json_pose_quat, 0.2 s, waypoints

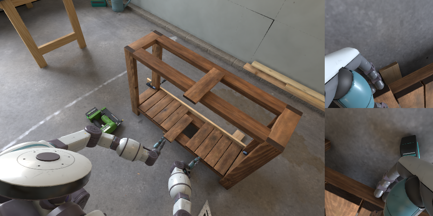R 990 -252 151, 98 -20 -1, -1 -2 -100, 31, tips 22 32 153, 30 83 155, 6 84 154. L 911 64 182, 98 20 1, 0 -4 100, 30, tips 22 -33 153, 30 -83 154, 6 -84 154. Base. Camera 337 -342 1585, 47 36 -80, 67 -74 6
{"right": {"position": [0.990, -0.252, 0.151], "rotation": [0.441, -0.454, 0.545, -0.550], "gripper": 0.031, "thumb": [0.022, 0.032, 0.153], "index": [0.030, 0.083, 0.155], "middle": [0.006, 0.084, 0.154]}, "left": {"position": [0.911, 0.064, 0.182], "rotation": [0.439, 0.456, 0.535, 0.559], "gripper": 0.030, "thumb": [0.022, -0.033, 0.153], "index": [0.030, -0.083, 0.154], "middle": [0.006, -0.084, 0.154]}, "base": [0.000, 0.000, 0.000]}

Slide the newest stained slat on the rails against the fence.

{"right": {"position": [0.991, -0.252, 0.151], "rotation": [0.441, -0.452, 0.545, -0.552], "gripper": 0.032, "middle": [0.006, 0.085, 0.155]}, "left": {"position": [0.912, 0.065, 0.183], "rotation": [0.437, 0.451, 0.539, 0.561], "thumb": [0.021, -0.033, 0.153]}}
